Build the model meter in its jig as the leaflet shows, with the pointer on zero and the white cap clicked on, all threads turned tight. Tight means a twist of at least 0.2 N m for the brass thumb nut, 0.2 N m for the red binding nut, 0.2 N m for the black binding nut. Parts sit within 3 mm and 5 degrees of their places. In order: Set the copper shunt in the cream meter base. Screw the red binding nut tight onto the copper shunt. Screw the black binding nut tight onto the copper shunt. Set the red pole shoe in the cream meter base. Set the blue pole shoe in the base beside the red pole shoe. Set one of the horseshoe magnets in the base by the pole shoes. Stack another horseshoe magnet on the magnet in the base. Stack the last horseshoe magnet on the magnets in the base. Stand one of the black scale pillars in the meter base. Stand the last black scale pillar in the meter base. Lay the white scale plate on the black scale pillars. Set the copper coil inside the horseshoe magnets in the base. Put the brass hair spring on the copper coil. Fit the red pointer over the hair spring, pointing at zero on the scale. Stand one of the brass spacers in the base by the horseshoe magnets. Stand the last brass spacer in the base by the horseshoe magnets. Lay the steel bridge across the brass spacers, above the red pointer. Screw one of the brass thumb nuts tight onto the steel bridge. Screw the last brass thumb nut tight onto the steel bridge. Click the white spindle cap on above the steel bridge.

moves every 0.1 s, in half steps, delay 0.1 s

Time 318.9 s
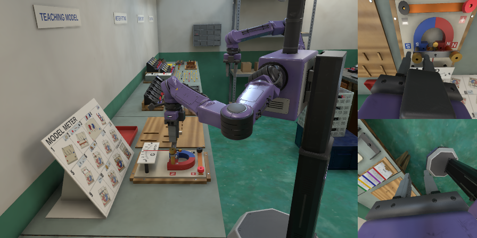C521 R575582642500600500593500463035e657514650 L490617500500600500494500400034e537570431

L500500500500362500500e500492498
L500500500500362500500
L500500500500362500500
L502500500500362500500
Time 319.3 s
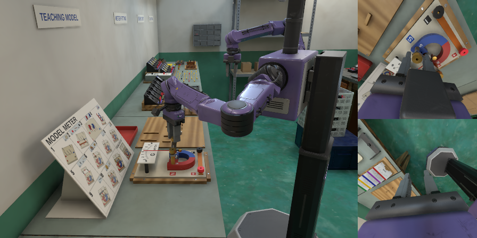C521 R575582642500600500593500463035e657514650 L489617500500600500568500427034e537569431

L502500500500364500500
L502500500500364500500
L500500500500362500500
L500498500500362500500
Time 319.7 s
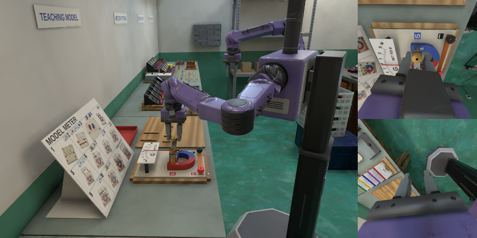C521 R575582642500600500593500463035e657514650 L490617500500600500600500497034e537567430

L500500500500362498500
L500500500500362498500
L500500500500362500500
L500500500500362500500
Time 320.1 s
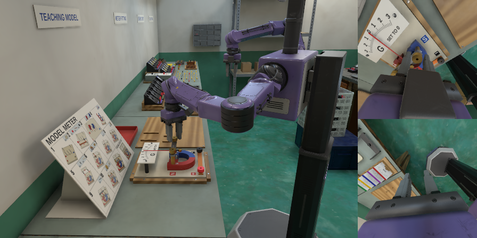C521 R575582642500600500593500463035e657514650 L490617500500600500571500571034e537565430

L500500500500362500500
L500500500500362500500
L500498500500362500500
L500500500500362500500
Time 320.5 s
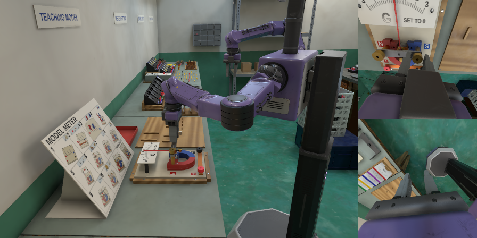C521 R575582642500600500593500463035e657514650 L490617500500600500498500600034e537564430

L500500500500370500500
L500500500500406500500
hold
hold
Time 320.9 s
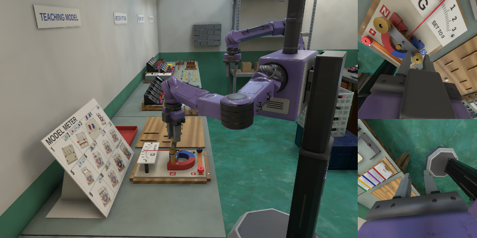C521 R575582642500600500593500463035e657514650 L490617500500600500436500577034e537563430

L502500500500496500466
hold
hold
hold
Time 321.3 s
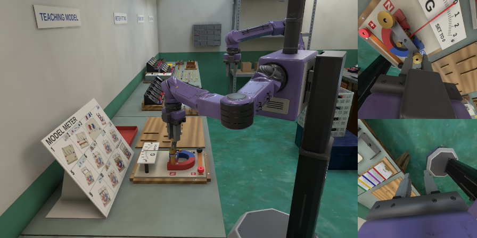C521 R575582642500600500593500463035e657514650 L490617500500600500433500574025e537563430

L502500500500508500500
L502500500500546500500
L502500500500588500500e500510502
L502500500500622500500
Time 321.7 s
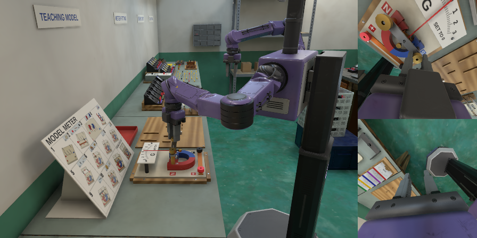C521 R575582642500600500593500463035e657514650 L490617500500600500449500586025e537564430

L502500500500636500500
L502500500500638500500
L502500500500638500500
L500500500500638500500
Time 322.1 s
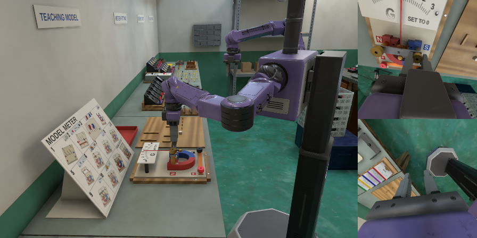C521 R575582642500600500593500463035e658514650 L490617500500600500526500597024e537565430

L500500500500638500500
L500500500500638500500
L500500500500638500500
L500500500500638500500e500512502
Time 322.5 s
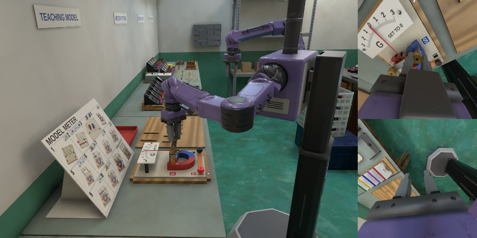C521 R575582642500600500593500463035e657514650 L490617500500600500587500549024e537566430

L500500500500638500500
L500500500500638500500
L500500500500638500500
L500500500500638500500
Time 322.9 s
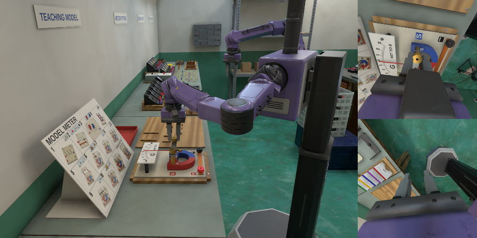C521 R575582642500600500593500463035e657514650 L490617500500600500596500471024e537567431

L500500500500638500500
L500500500500638500500e502516502
L500500500500638500500
L500500500500638500500
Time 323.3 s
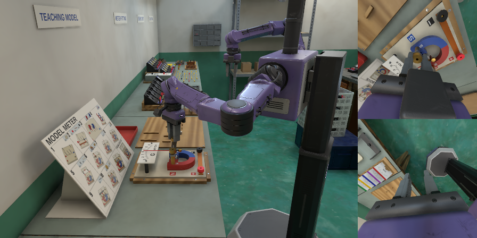C521 R575582642500600500593500463035e657514650 L490617500500600500545500411024e537569431

L500500500500638500500
L500500500500638500500
L500500500500640500500e503524504
L500500500500640500500
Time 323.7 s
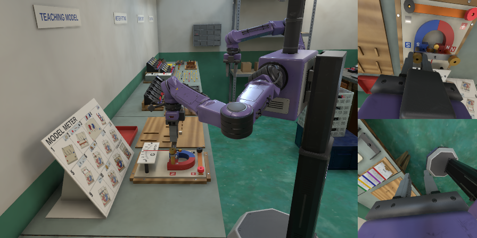C521 R575582642500600500593500463035e657514650 L490617500500600500467500406024e537571431

L500500500500638500500
L500500500500638500500
L500500500500630500500
L500500500500594500500e503524506
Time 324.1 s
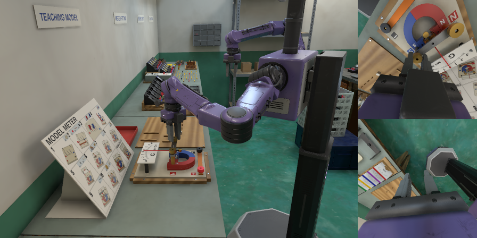C521 R575582642500600500593500463035e657514650 L490617500500600500409500458024e538575432

L500500500500550500500
hold
hold
hold
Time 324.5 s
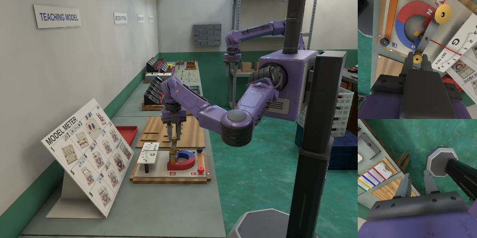C521 R575582642500600500593500463035e657514650 L490617500500600500402500479024e538577433

L500500500500500500510
hold
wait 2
L502500500500492500500
L502500500500456500500
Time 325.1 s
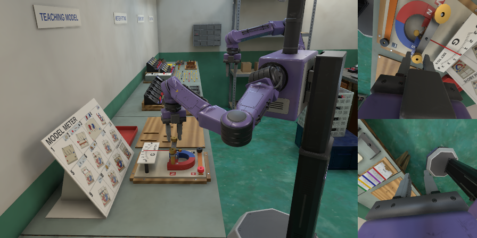C521 R575582642500600500593500463035e657514650 L490617500500600500402500479034e538577433

L500500500500412500500
L500500500500378500500
L500500500500366500500
L500500500500362500500e499484496
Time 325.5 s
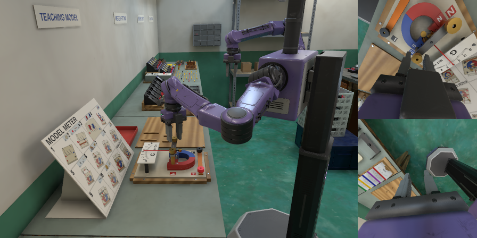C521 R575582642500600500593500463035e657514650 L490618500500600500424500435034e538573432

L500498500500362500500
L500498500500362500500
L500500500500362500500
L500500500500362500500
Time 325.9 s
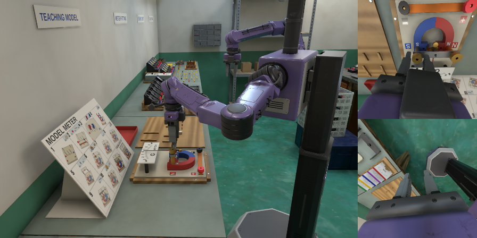C521 R575582642500600500593500463035e657514650 L490617500500600500494500400034e537570431

L500500500500362500500
L500500500500362500500
L500500500500362500500
L500500500500362500500e498492500
